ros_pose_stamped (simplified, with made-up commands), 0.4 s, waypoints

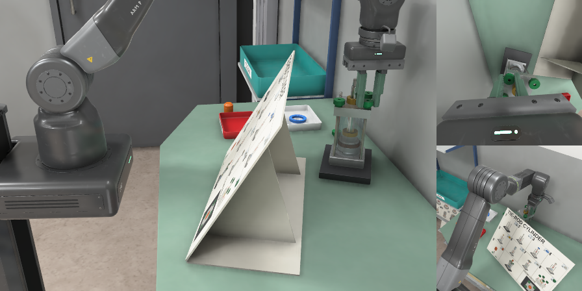R 702 -29 178, 0 0 -100, -100 -1 0, 22. Base. Camera 373 -956 531, 1 90 -44, 100 -2 -2
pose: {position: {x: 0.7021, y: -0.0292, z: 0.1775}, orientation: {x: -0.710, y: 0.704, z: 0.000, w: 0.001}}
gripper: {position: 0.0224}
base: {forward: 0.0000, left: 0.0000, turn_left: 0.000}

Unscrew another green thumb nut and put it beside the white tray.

pose: {position: {x: 0.7022, y: -0.0292, z: 0.1777}, orientation: {x: -0.952, y: 0.306, z: 0.001, w: 0.000}}
gripper: {position: 0.0324}
base: {forward: 0.0001, left: 0.0001, turn_left: 0.000}
